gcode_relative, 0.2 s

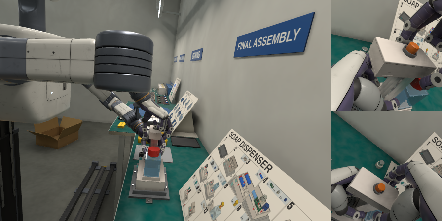R 473 -2 197, 0 0 -100, 100 1 0, 54, tips 15 13 124, 24 81 125, 6 82 125, -10 40 66, -22 39 60. L 474 6 121, 1 -90 -44, -100 -1 0, 28, tips 15 -17 124, 15 -76 125, 6 -44 74, -10 -40 66, -21 -39 60. Base. Camera 441 -680 447, 9 97 -22, 99 -6 12

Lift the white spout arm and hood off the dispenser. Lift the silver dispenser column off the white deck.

T1 G91 G1 X0.0 Y0.0 Z0.0 A0.0 B0.0 C0.0 S33.3
T1 M100 (thumb) 0.7 12.8 0.0
T1 M100 (index) 0.0 -12.4 0.0
T1 M100 (middle) 0.0 -11.6 0.0
T2 G91 G1 X0.0 Y0.0 Z0.0 A0.0 B0.0 C0.0 S20.7
T2 M100 (thumb) -0.1 -5.2 0.0
T2 M100 (index) 0.0 4.0 0.0
